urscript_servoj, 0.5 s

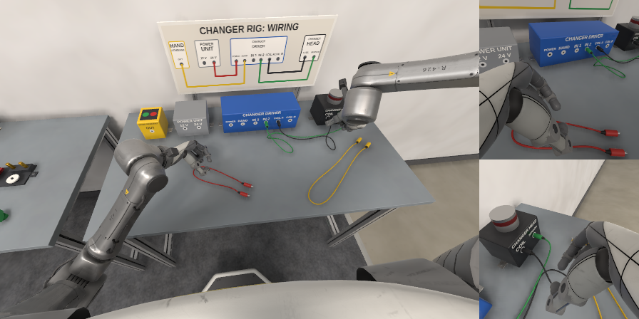R joints 85 81 -102 111 -130 67 -20, 610 -422 147, 51 20 -84, 12 -98 -15, 10, tips 17 32 122, 18 70 123, 7 47 80, -11 44 71. L joints 14 24 -28 132 36 -78 57, 505 48 107, -17 -62 -77, -98 18 8, 10, tips 17 -32 122, 18 -70 123, 7 -47 80, -10 -43 71. Torso joints 757. Base. Head -7 53. Camera 129 -10 627, 60 -7 -80, -12 -99 0
servoj([1.4836, 1.4126, -1.7858, 1.9347, -2.2747, 1.1677, -0.3544]) # right
rq_move(231) # right
set_thumb([0.017, 0.032, 0.122]) # right
set_index([0.018, 0.070, 0.123]) # right
set_middle([0.007, 0.047, 0.080]) # right
set_ring([-0.011, 0.044, 0.071]) # right
servoj([0.2417, 0.4178, -0.4852, 2.2975, 0.6327, -1.3604, 0.9911]) # left
rq_move(230) # left
set_thumb([0.017, -0.032, 0.122]) # left
set_index([0.018, -0.070, 0.123]) # left
set_middle([0.007, -0.047, 0.080]) # left
set_ring([-0.010, -0.043, 0.071]) # left
set_torso([0.757])
set_base([0.000, 0.000, 0.0000])
set_head([-0.1201, 0.9229])

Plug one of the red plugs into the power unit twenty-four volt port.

rq_move(230) # right
set_thumb([0.016, 0.033, 0.122]) # right
set_index([0.018, 0.069, 0.123]) # right
servoj([0.2668, 0.3971, -0.6955, 2.2270, 0.5936, -1.3012, 0.7900]) # left
rq_move(229) # left
set_thumb([0.016, -0.032, 0.122]) # left
set_index([0.018, -0.070, 0.124]) # left
set_ring([-0.010, -0.043, 0.072]) # left
set_base([0.000, 0.000, 0.0001])
